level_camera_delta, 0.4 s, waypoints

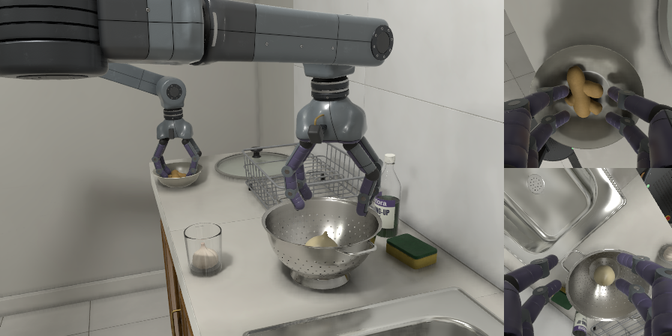R 129 318 771, 5 100 2, -92 3 40, 88, tips 22 -54 176, 22 53 176, -22 53 176, -22 -53 176. L -255 496 1471, 0 100 0, 100 0 -6, 57, tips 22 38 176, 22 -38 176, -22 -38 176, -22 38 176. Camera 535, -1 32 95, 100 3 0

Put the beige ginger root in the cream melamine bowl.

R500500500t500500501i500500500m500500500r500500500 L498422498500500500508t500504500i500497500m500496500r500505500
